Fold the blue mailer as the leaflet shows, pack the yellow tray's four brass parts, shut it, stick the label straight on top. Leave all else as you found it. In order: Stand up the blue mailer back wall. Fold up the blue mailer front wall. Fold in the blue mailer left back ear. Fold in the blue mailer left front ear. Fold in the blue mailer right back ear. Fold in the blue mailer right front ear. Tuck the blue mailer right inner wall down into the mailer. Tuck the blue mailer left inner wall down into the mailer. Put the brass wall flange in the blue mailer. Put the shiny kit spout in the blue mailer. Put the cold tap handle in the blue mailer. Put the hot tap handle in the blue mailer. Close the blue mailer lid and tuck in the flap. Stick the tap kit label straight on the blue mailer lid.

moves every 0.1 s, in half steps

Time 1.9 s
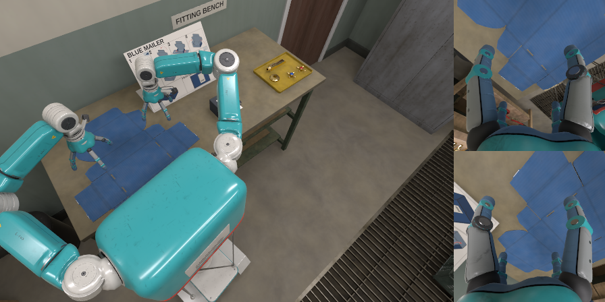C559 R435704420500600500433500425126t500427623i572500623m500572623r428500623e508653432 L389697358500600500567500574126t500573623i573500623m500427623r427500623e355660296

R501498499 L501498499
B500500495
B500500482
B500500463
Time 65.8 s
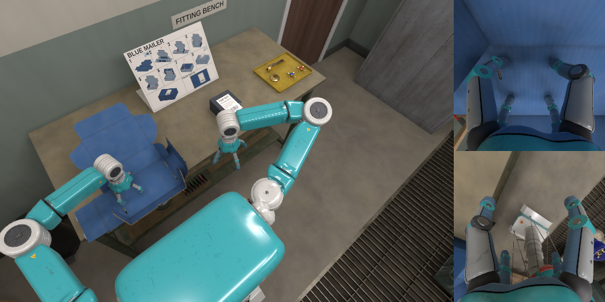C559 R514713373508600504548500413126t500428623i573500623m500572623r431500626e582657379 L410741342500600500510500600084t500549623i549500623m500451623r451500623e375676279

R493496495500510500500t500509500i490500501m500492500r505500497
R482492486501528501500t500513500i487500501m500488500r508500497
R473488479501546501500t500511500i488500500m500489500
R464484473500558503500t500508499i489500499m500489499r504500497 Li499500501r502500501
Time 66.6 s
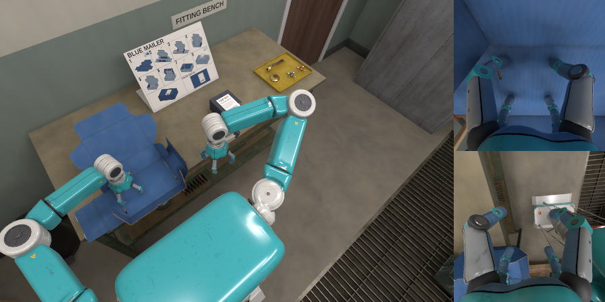C559 R501708362506600501477502403088t500448623i549500623m500549623r451500623e568654385 L410741342500600500510500600084t500549623i549500623m500451623r451500623e375676279

R460480468503568503500t500501500m500498500r501500500
R460480468501568501500t500504500i487500499m500487499r512500499e452472503 Lm500505501
R460482468500568503500t500501500i499500500m500499500r502500500
R460482468500570503500i499500500m500499500r502500500
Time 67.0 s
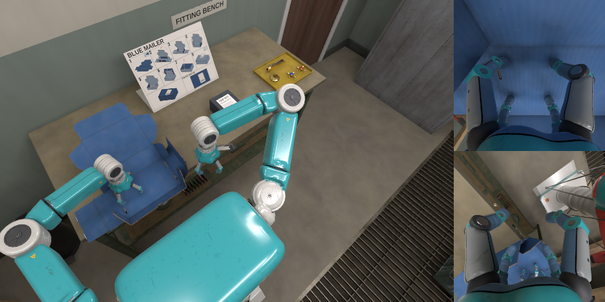C559 R494704355504600501437503422078t500451623i542500623m500542623r457500623e558648386 L410741342500600500510500600084t500549623i549500623m500451623r451500623e375676279

R459482467500570503500t500502500i505500500m500505500r496500500
R458482465501568504500t500503500m500503500
R452488465500566503500 Li498500501
R441498462500566503500e430472488
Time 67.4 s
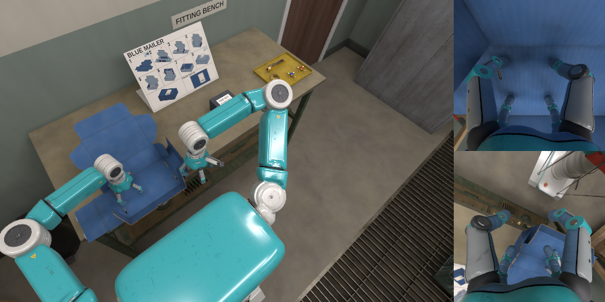C559 R485701348501600500407501462080t500453623i546500623m500546623r454500623e546643385 L410741342500600500510500600084t500549623i549500623m500451623r451500623e375676279

R430512461501560501500e416472485 Li498500500
R421524464501548501500
R418536466499536501500 Lr503500501
R419542468499528501500 Li498500501
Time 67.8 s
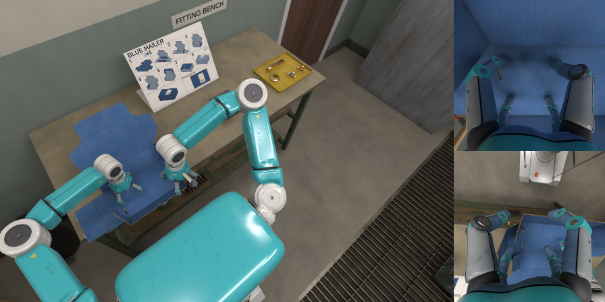C559 R466708338500600500400500501080t500453623i547500623m500547623r453500623e526640382 L410741342500600500510500600084t500549623i549500623m500451623r451500623e375676279

R430550474500522500500
R450560481500516500500
R472568490
R490572498e470534503 Li497500501
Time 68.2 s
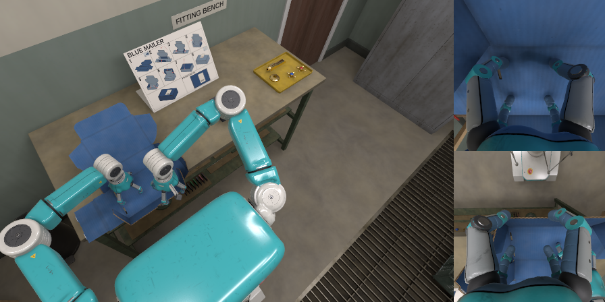C559 R457721335501600500401501511080t500453623i547500623m500547623r453500623e511646379 L410741342500600500510500600084t500549623i549500623m500451623r451500623e375676279

R496572504e478534506
R495566507e481534506
R489552515
R482532525500502500500
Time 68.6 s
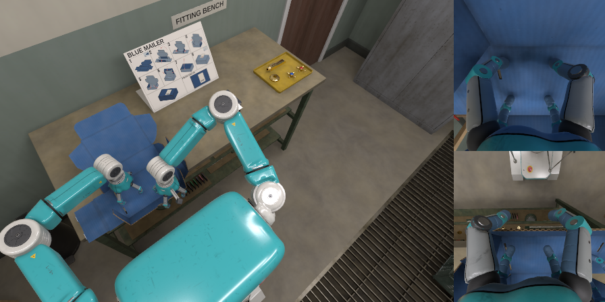C559 R456734336500600500401500510080t500453623i547500623m500547623r453500623e507653381 L410741342500600500510500600084t500549623i549500623m500451623r451500623e375676279

R474518531
R473514533
R474514531
R476516530
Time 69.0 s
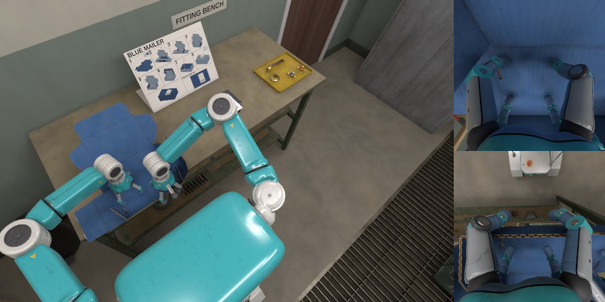C559 R450738343500600500401500511080t500453623i548500623m500547623r453500623e506657382 L410741342500600500510500600084t500549623i549500623m500451623r451500623e375676279

R480518526
R485522522
R489524515i498500501 Li496500502
R495526507500500500500
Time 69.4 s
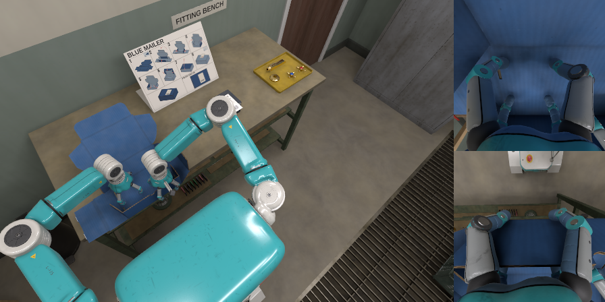C559 R448741347500600500401500511079t500453623i547500623m500546623r454500623e505660382 L410741342500600500510500600084t500549623i549500623m500451623r451500623e375676279

R500526503 Li496500501
R500526503
Ri499500500r500500502 Lm500504500
hold
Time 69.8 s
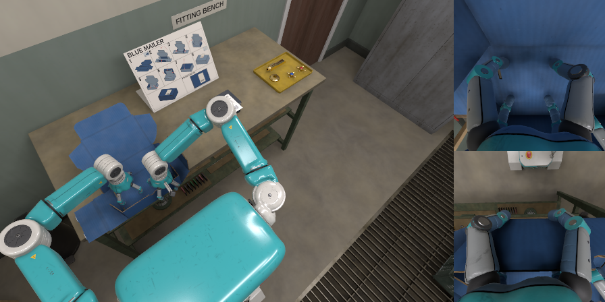C559 R447742347498600503401498511079t500453623i546500624m500546622r453500621e505660382 L410741342500600500510500600084t500549623i549500623m500452623r451500623e375676279

Rm500501502r500500503
Rt500500499 L497508497t500492500i491500500m500509500r509500500
Ri500500499m500502502 L495486494t500489500i488500500m500513500r512500500
Rr499500503 L492450491t500489500m500512500r512500500
R504524502 L492412491i489500500m500505500
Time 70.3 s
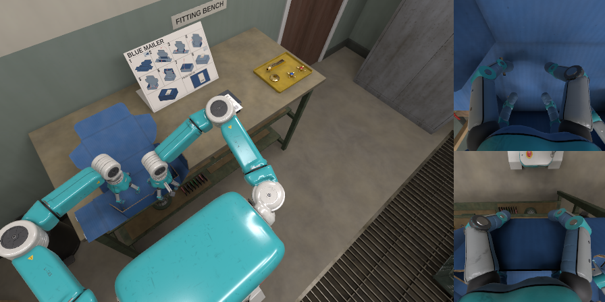C559 R447741347498600503401498511079t500453623i546500623m500545623r453500622e505660382 L409739340500600500510500600066t500540623i541500623m500461623r459500623e374674278

Rt500500501m500503502 L486400488504506499500t500495500i495500500m500505500r505500500
L477404486510516493500t500498500m500501500r502500500
Rm500504502 L461426484522530488500t500494498i493500498m500509498r509500498
L450458483532546482500t500498500i497500500m500502500r503500500
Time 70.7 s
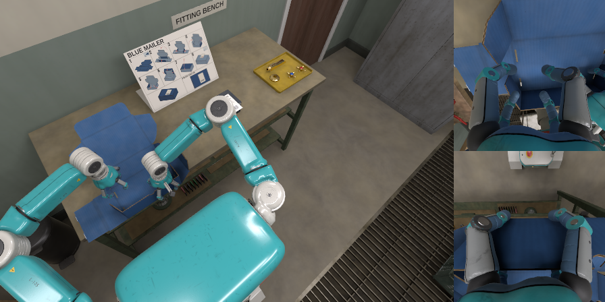C559 R447741347498600503401497510079t500453623i547500623m500545623r454500623e505660382 L405718337505599509522490597054t500534623i534500623m500467623r466500623e369666268

L444482483539554478500t500495499i493500499m500506499r507500499
Rm500505501 L441492483542556478500t500501501i501500501m500498501r498500501
Ri499500501 L443496485541558479500i502500500
L444498486541558479500
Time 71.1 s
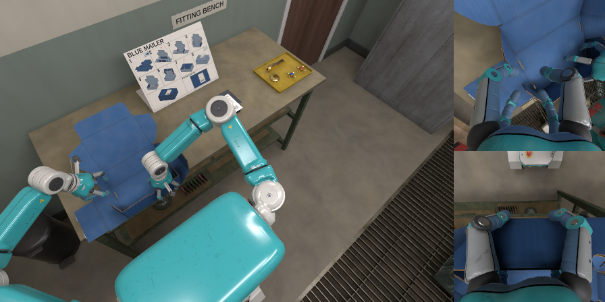C559 R447741347498600503401497511078t500453623i547500623m500545623r453500623e505660382 L393715334529591531553458573050t500532623i531500623m500469623r469500623e359674248

Rm500506501 L444498486539558478500
L444498486541558476500
L444498489542558478500
Rm500507501 L445502490544556477500
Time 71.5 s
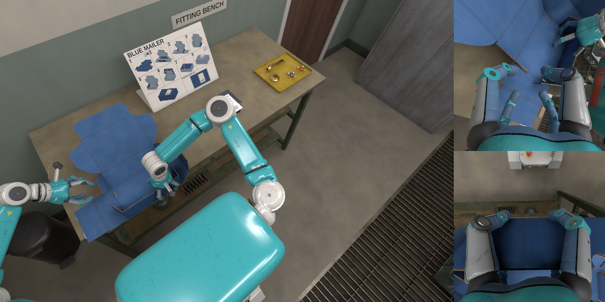C559 R447741347498600503401497511079t500453623i547500624m500545623r454500623e505660382 L382714331557572538566432530052t500533623i533500623m500467623r467500624e357686239

Rm500507500r498500502 L453518505540548472500
L463542528533532465500
Rm500508500 L478556541522514464500
Ri500500499 L491554541511500471500
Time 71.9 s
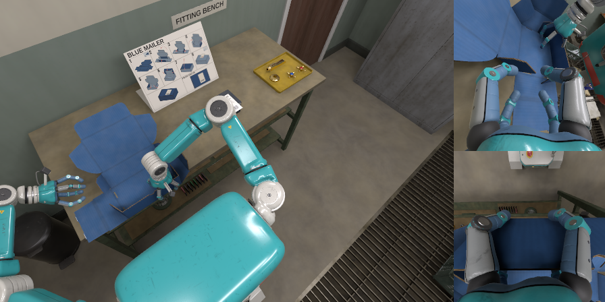C559 R447741347498600504401498510079t500453623i547500624m500545623r454500623e504660382 L375720335581547536551414496052t500533623i533500623m500467623r467500624e361700249

L500536530504494480500
L501516516
Rm500509501
L499500501
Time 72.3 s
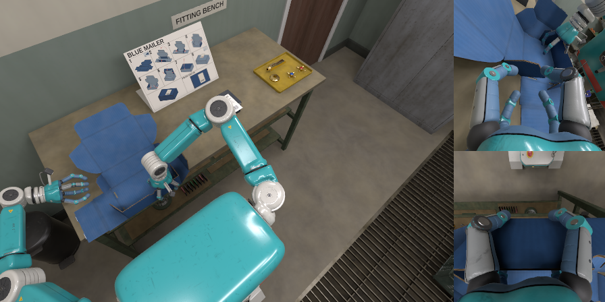C559 R447741347498600504401498510079t500453623i547500623m500546623r454500623e504660382 L375725339583539539544410496052t500533623i533500623m500467623r467500624e363704253

Rt500500499
L508502509
Rm500510500r497500502 L524504521
L538504530499502501500
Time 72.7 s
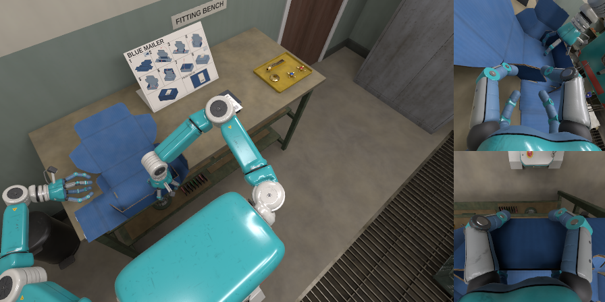C559 R447741347498600504401498510080t500453623i547500623m500547623r454500623e504660382 L378726341583539539544410496052t500533623i533500623m500467623r467500624e364704254

L542506532
Rt500500501i499500501 L543508526
L538514512
Rm500505501 L531518499501500501500
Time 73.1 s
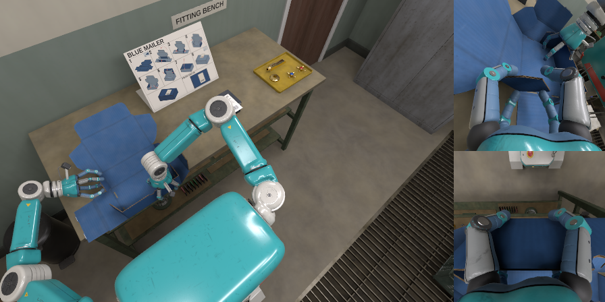C559 R447741347498600504401498510084t500453623i547500623m500550623r454500623e504660382 L387728345583540538545411496052t500533623i533500623m500467623r467500624e365706256

Rm500504501 L527520489503502503500e494510476
Rm500503501e501512504 L522514480510512502500
Rr496500502 L513504469519528497500i498500500
Rm500502501 L507498466524542494500i497500500r500500499
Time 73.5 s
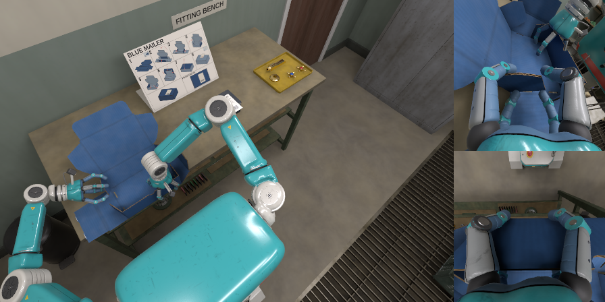C559 R447741347498600504401498511083t500453623i547500624m500550623r454500623e504659381 L392730339588536530543412481052t500533623i536500623m500467623r467500624e365709253

Rm500501501 L504500466526546493500i496500500
L507502466524542497500i495500500
Rm500500501 L515506462521534502500
L519510464518518508500i494500500r500500501
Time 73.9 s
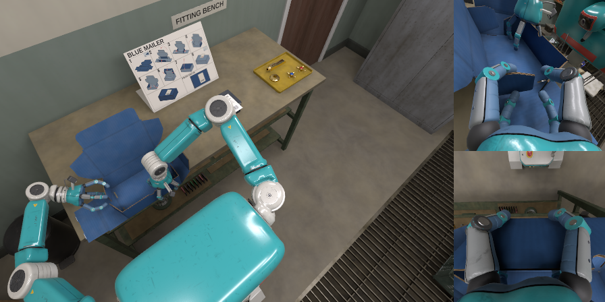C559 R447741347498600504401498511083t500453623i547500624m500550623r454500623e504659381 L394731331594533510534418455054t500533623i536500624m500466623r467500623e367710258

Ri499500499m500499500 L524514470512496510500i494500499m500502500
Rm500498500 L528510483506474513500i493500499
L529506496501458513500
Rt500501499m500497501r496500502 L527502503498450513500t500503500i496500499m500499500r497500500
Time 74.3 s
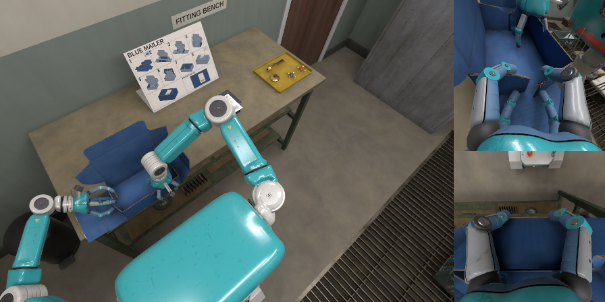C559 R447741347498600504401498511083t500453623i547500623m500550623r454500623e504659381 L400733329586541530551424460053t500533623i534500624m500466623r467500624e364713243

Ri499500500r495500502 L527502506498446513500
Rm500496501 L522506507506456513500i497500499
Rm500495501 L513516505520478517500i498500499m500499500e498500456
L507520507523494517500m500499500
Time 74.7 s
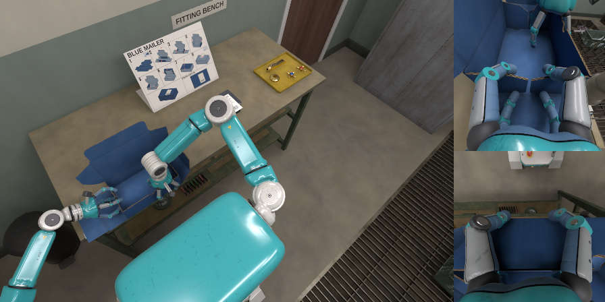C559 R447741347498600504401498511083t500454623i547500623m500550623r453500623e504659381 L404734330572546552566432469057t500536623i535500623m500465623r464500624e362712229

Rm500494500 L509518510514498509500i498500499
Rt500500501i499500501 L509516510506500503500m500498499
Rm500493501 Lt500497499i497500499m500501499r502500499
Lt500493499i493500499m500507499r507500499
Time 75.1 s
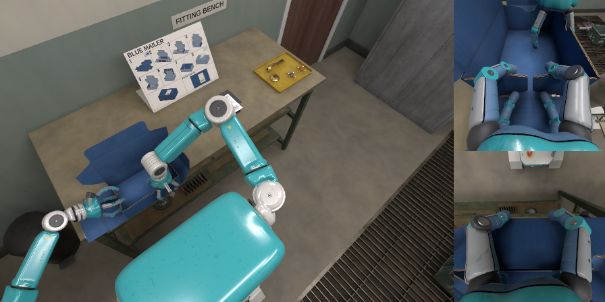C559 R447741347498600504401498511083t500454623i547500623m500550623r453500623e504659381 L405735331569545556569437465062t500541623i535500622m500465622r464500623e362713229

Rm500492500 Lt500488498i488500498m500513498r513500497
Rt500499500 Lt500482496i481500495m500519495r518500495
Ri499500500m500491500 Li481500494m500515495
Lt500487497i486501496m500505499r507501498
